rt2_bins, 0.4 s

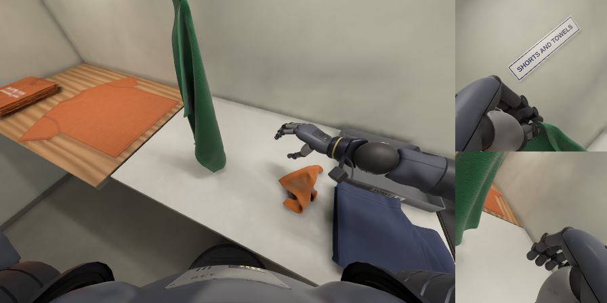R 457 -192 180, 36 37 -86, 70 51 51, 60, tips 15 9 124, 21 84 125, 4 84 125, -12 85 122, -27 87 109. L 526 90 533, 38 -43 -82, -55 60 -58, 0, tips 15 -47 123, 22 -57 127, 5 -47 122, -12 -47 121, -28 -49 109. Base. Head 0 52. Camera 125 0 567, 62 0 -78, 0 -100 0

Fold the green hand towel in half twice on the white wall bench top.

0 143 144 141 157 141 112 95 128 128 128 128 128 128 128 128 128 128 128 128 128 128 128 145 129 130 123 129 149 255 128 128 128 128 128 128 128 128 128 128 128 128 128 128 128 128 128 128 128 128
